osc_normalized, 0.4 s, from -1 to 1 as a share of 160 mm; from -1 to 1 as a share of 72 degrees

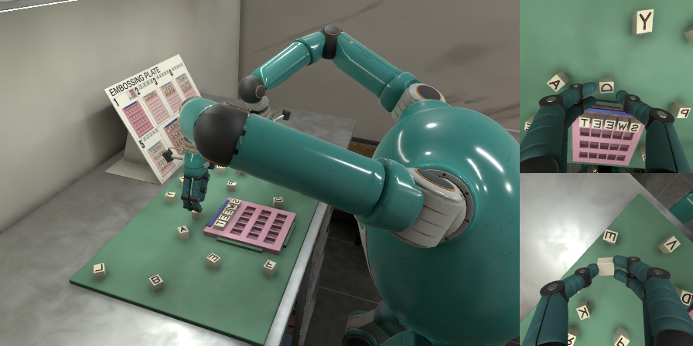R 430 -198 76, -25 -27 -93, -72 69 0, 19, tips 0 -19 145, 12 17 147, -12 17 146. L 544 75 62, 1 0 -100, 9 -100 0, 27, tips 0 23 146, 12 -22 147, -12 -22 147. Base. Camera 160 813 635, 25 -82 -51, -94 -33 6

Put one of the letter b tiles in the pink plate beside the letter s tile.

[-0.018, 0.079, -0.005, -0.330, 0.161, 0.425, 0.93, 0.000, 0.000, 0.000, 0.000, 0.000, 0.000, 0.000, 0.000, 0.000, 0.000, 0.000, 0.000, 0.000, 0.000, 0.000, 0.57, 0.000, 0.000, 0.000, 0.000, 0.000, 0.000, 0.000, 0.000, 0.000, 0.000, 0.000, 0.000]
